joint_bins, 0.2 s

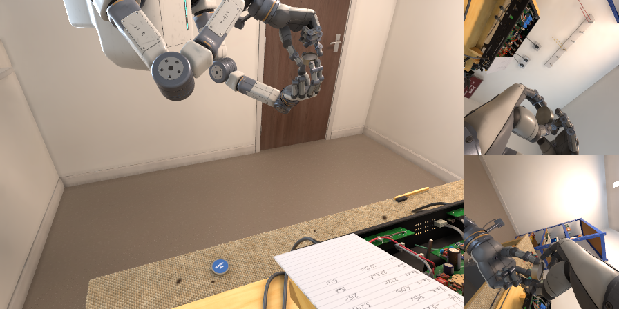R joints 47 15 -48 119 18 -83 -1, 485 27 401, 57 -12 -82, 52 82 24, 34, tips 15 13 124, 15 80 125, 7 43 75, -10 41 66, -21 39 60. L joints 15 -2 -5 61 139 -69 40, 488 29 387, 4 -31 95, -68 69 25, 32, tips 14 -22 124, 23 -69 125, 6 -70 125, -10 -43 56, -22 -42 50. Torso joints 808. Camera 632 -696 533, -39 76 -51, 89 45 -1

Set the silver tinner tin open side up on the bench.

128 128 128 128 128 128 128 74 128 133 128 128 124 128 128 128 128 128 128 128 128 128 128 128 128 128 128 128 128 128 45 128 128 128 128 128 128 128 128 128 128 128 128 128 128 128 128
